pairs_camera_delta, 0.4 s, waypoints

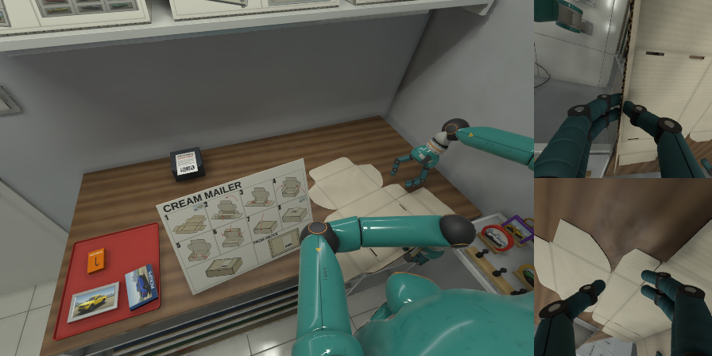R 520 -2 931, -39 66 64, 78 60 -15, 49, tips 0 -33 145, 12 33 147, -12 33 146. L 436 224 744, 7 45 89, -50 -75 43, 0, tips 0 7 144, 12 -6 146, -12 -8 146. Base. Camera 1605, 1 -65 -76

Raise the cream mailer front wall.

R: position x=-2 y=-11 z=+6 rotation rx=-14.3 ry=+12.6 rz=+18.1 grip=+4 thumb thumb_x=+0 thumb_y=-2 thumb_z=+0 index index_x=+0 index_y=+2 index_z=+0 middle middle_x=+0 middle_y=+2 middle_z=+0 | L: position x=-16 y=+5 z=-4 rotation rx=-0.2 ry=+0.6 rz=+1.0 grip=+1 thumb thumb_x=+0 thumb_y=-28 thumb_z=-19 index index_x=+0 index_y=+25 index_z=-14 middle middle_x=+0 middle_y=+24 middle_z=-14 | base forward=+0 left=+0 turn_left=+0.0
